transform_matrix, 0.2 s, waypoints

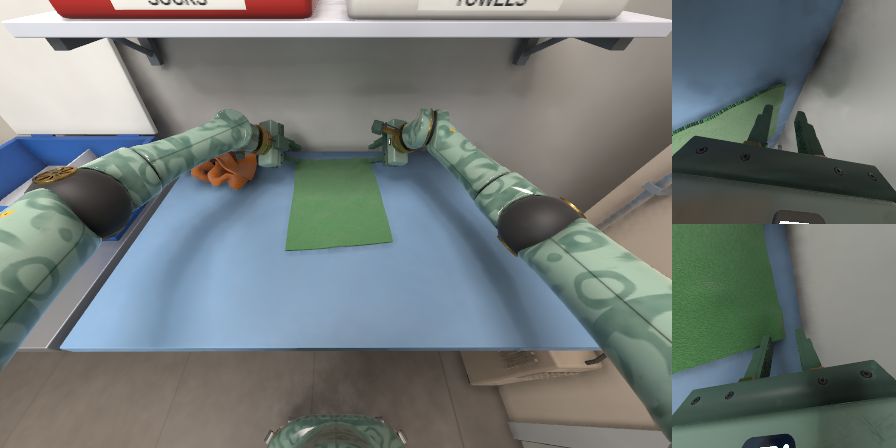R 808 -114 843, 59 44 -68, 74 4 67, 32. L 799 118 848, 56 -53 -63, 74 -2 68, 32. Base. Head 0 50. Camera 208 0 1228, 64 0 -77, 0 -100 0
right matrix: -0.317 0.743 0.590 0.808 0.898 0.036 0.438 -0.114 0.304 0.668 -0.679 0.843; gripper: 0.032
left matrix: 0.374 0.737 0.564 0.799 0.846 -0.022 -0.532 0.118 -0.380 0.676 -0.632 0.848; gripper: 0.032
base: 0.000 0.000 0.000
head: -0.001 0.873

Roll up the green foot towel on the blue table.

right matrix: -0.320 0.743 0.587 0.787 0.895 0.033 0.446 -0.126 0.312 0.668 -0.676 0.868
left matrix: 0.377 0.743 0.554 0.778 0.837 -0.016 -0.548 0.131 -0.398 0.669 -0.627 0.871; gripper: 0.035
